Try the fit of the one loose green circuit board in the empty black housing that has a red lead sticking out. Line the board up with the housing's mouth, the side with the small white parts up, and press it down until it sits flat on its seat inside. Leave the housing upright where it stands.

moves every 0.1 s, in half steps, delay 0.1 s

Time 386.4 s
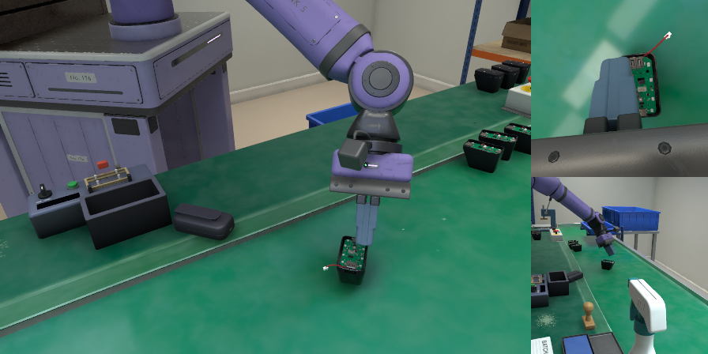C530 R524589352486585449404500527000e465493438

R487522504
R493516505
R497508504
R500504502
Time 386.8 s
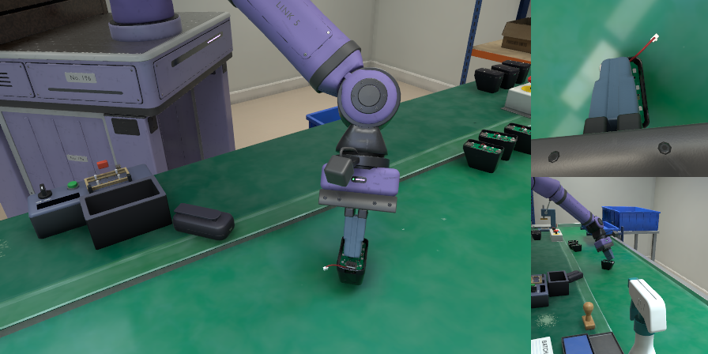C530 R522593352486585449404500527000e465495438

hold
R500498502
hold
R499498504
hold
R498498502
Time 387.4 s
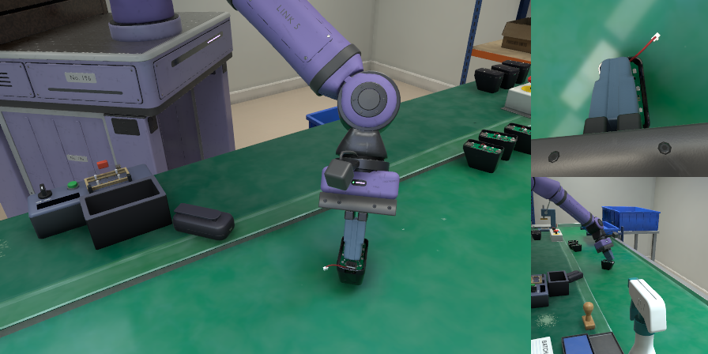C530 R523594352486585449404500527000e465495438

hold
R498500502
hold
R500498502
R500498502
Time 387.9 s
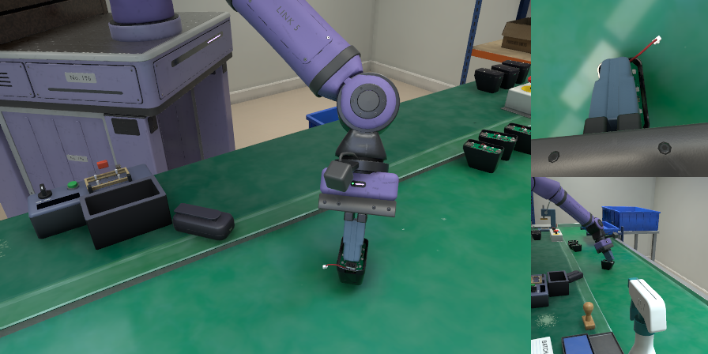C530 R522595352486585449404500527000e465496438

hold
hold
R500500502
hold
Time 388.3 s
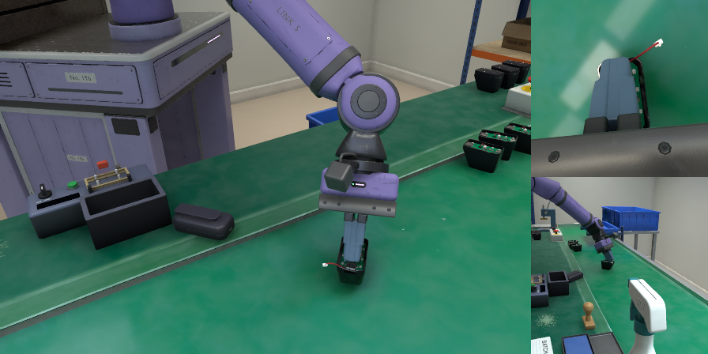C530 R522595352486585449404500527000e465496438

hold
R499500504
R499502504
hold
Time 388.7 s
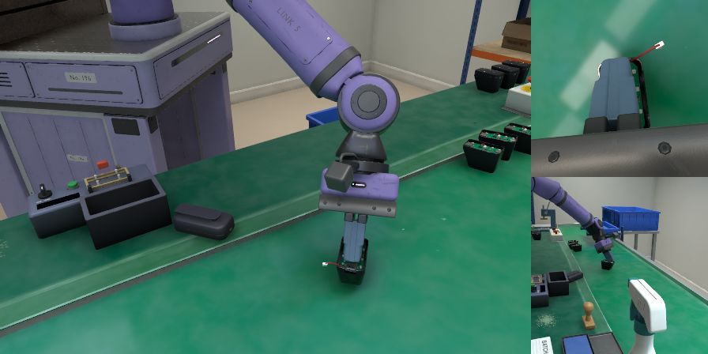C530 R522595352486585449404500527000e465496438

hold
R499504504
hold
hold
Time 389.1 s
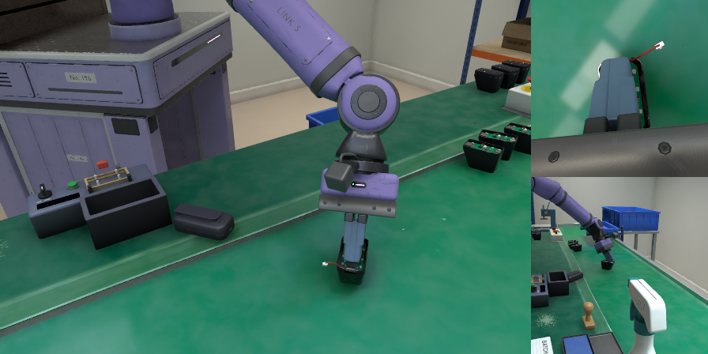C530 R522595352486585449404500527000e465496438

R497506504
hold
R497508504
R497510504
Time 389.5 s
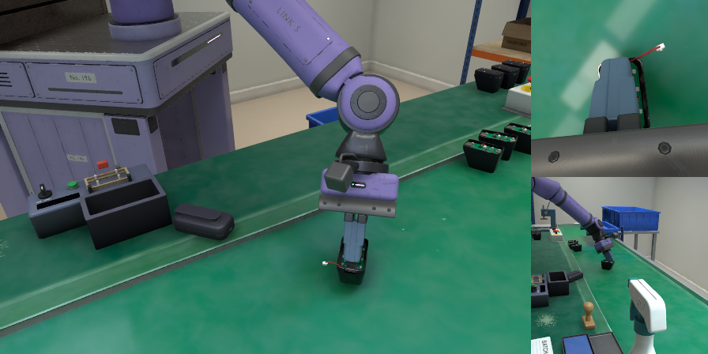C530 R522595352486585449404501527000e465496438

hold
R497512504
R497514504
R497516504
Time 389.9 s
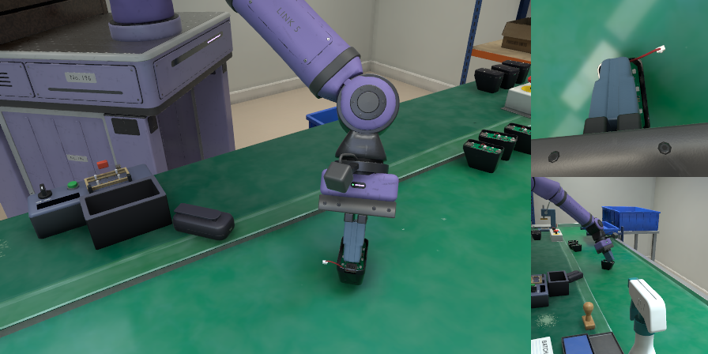C530 R522595352487585449404501527000e465496438

R497518504
R497520504
R497522504
hold
hold
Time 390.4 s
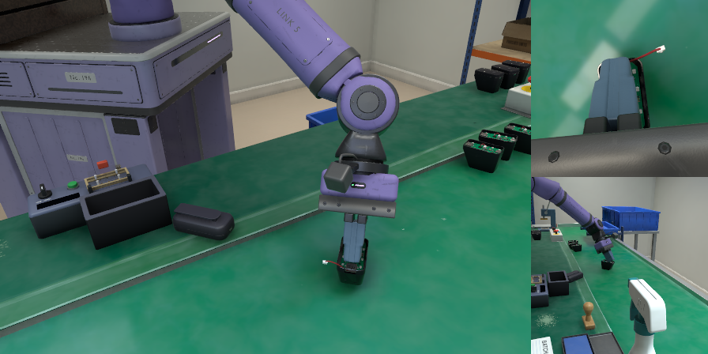C530 R522595352486585449404501527000e466496438

R497520504
R497518504
R497514504
R499512504
R499508504
R499506504
R499504504
hold
R499502504
R499500504
hold
R500498502
hold
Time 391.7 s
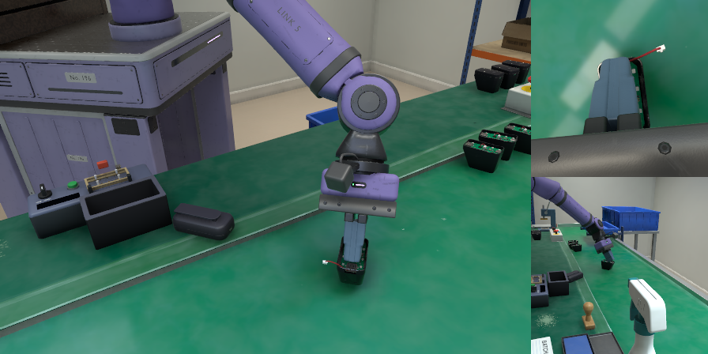C530 R523595352486585449404500527000e466496438

hold
R498496502
R498492502
R500486502
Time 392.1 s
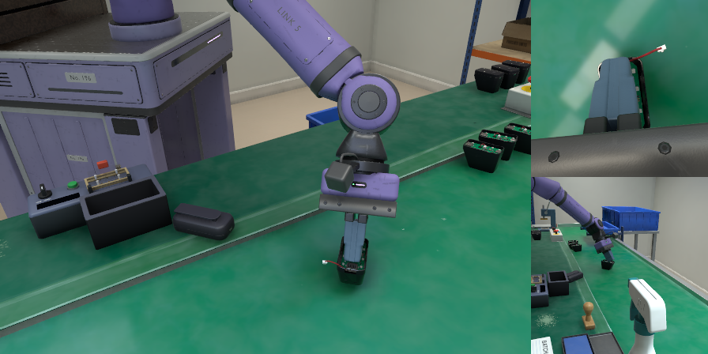C530 R523595352486585449404500527000e466495438

R500478502
R504470501
R512464498500500500518
R529464494
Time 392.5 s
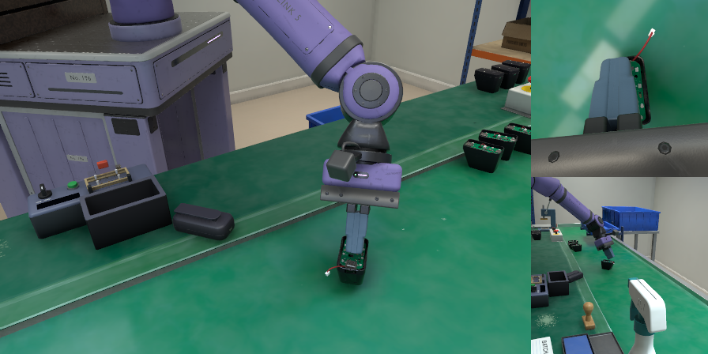C530 R524589351486585449404500526006e466493438

R542466490502500500500
R550472487
R551476485
R540484492
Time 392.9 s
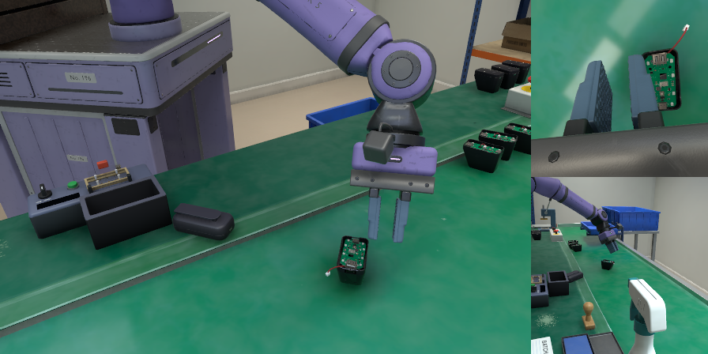C530 R534584348486586450404500526018e473500441

R523490495
hold
R502496502500500498500
hold
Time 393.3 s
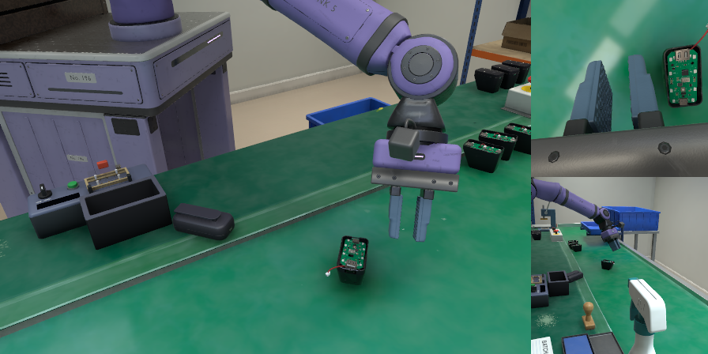C530 R537583347486586450404500527018e476504443

hold
R482500501500500500503
R464506501e468480481
R448512498
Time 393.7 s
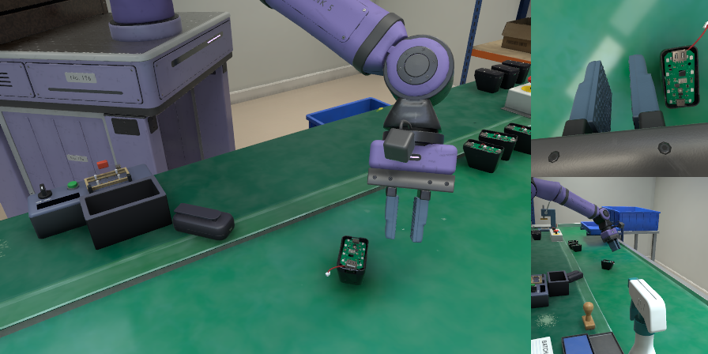C530 R534584347486586451404500527021e472502441

R443520501502500498500
R447522502504500499500
R459522504506500499500
R473518504
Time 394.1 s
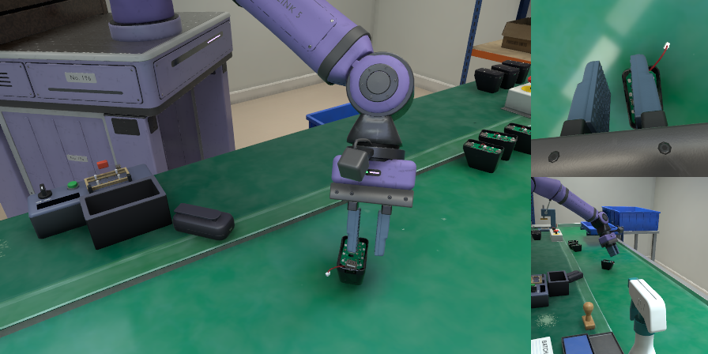C530 R524589348487587453404500527021e465498437

R484512502
R493506503
hold
hold
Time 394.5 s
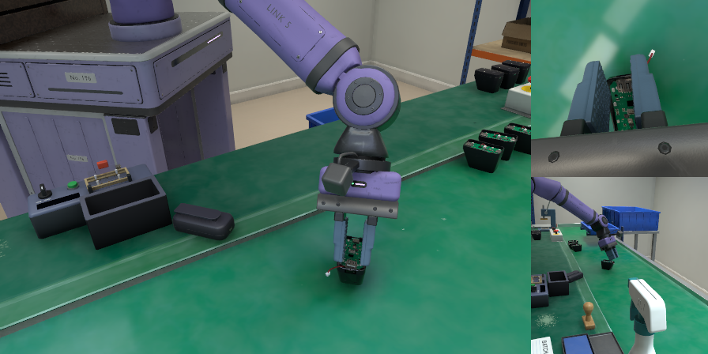C530 R521592348487588454404500527021e463498437

R498496502
R498498502500500500496
R498500502
R500504502
R500504502
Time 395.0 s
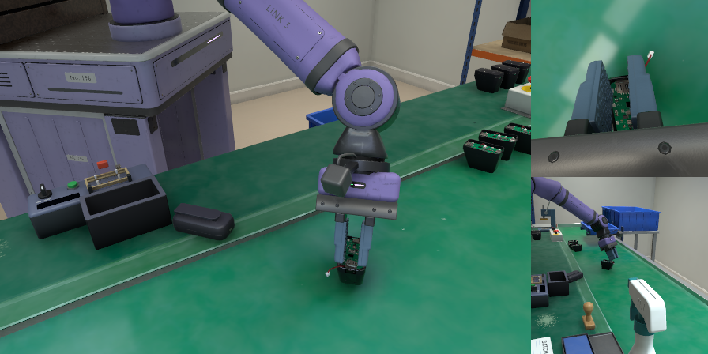C530 R521592347487588454404500527017e463499437

R500504502
R498502502
hold
hold
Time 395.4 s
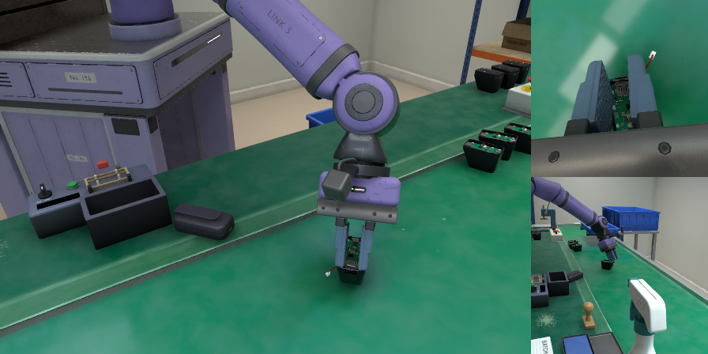C530 R521594347487588454404500527017e464500437

R500496502498500500490
hold
R500498502500500500500
hold
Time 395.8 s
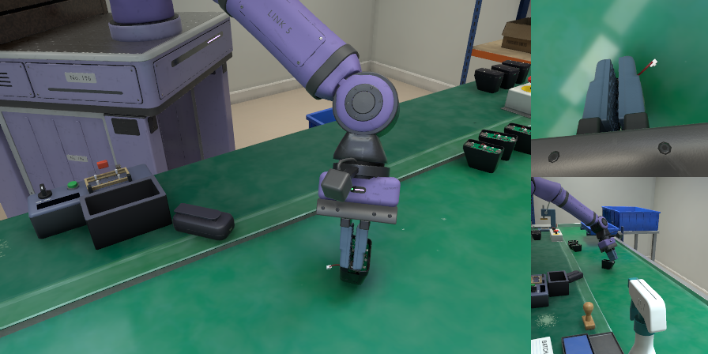C530 R521593347487587453404500527004e464500437

hold
hold
hold
hold
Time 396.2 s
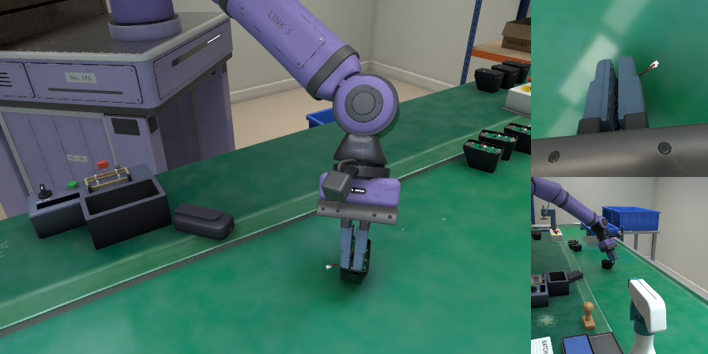C530 R521594347487588453404500527004e464500437

hold
hold
R498496502
hold
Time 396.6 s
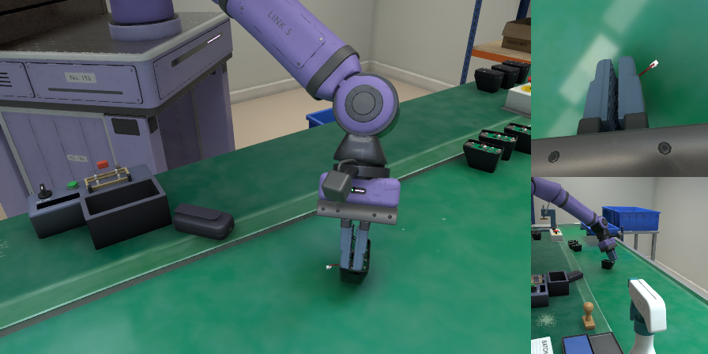C530 R521594347487588453404500527004e464500437

hold
hold
hold
hold
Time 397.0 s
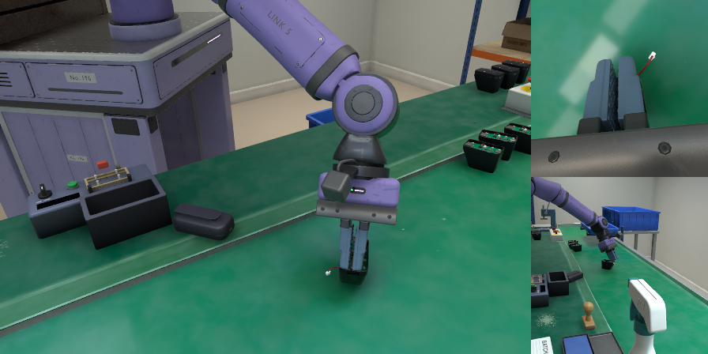C530 R521594347487588453404500527004e464500437

hold
hold
hold
hold
